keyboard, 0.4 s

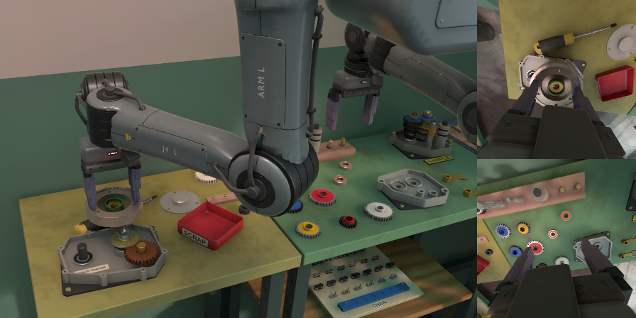R 293 526 1129, 0 100 0, 91 0 41, 94. L -202 559 812, 0 100 0, 91 0 41, 69. Base. Camera 682, 3 50 87, 100 -5 0

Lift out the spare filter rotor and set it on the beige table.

L> a65 r3 w53 z3
